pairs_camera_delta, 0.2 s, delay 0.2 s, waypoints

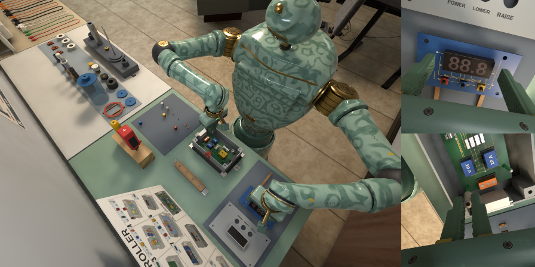R 51 -21 794, 0 51 86, -79 53 -32, 11. L 218 274 664, 0 51 86, -71 -60 36, 86. Base. Camera 1616, 0 -51 -86

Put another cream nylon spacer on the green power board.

R: position x=+0 y=+5 z=+9 rotation rx=+0.4 ry=-0.3 rz=+0.1 grip=-11 | L: position x=-1 y=+0 z=+0 rotation rx=+0.3 ry=-0.2 rz=+0.0 | base forward=+0 left=+0 turn_left=-0.1
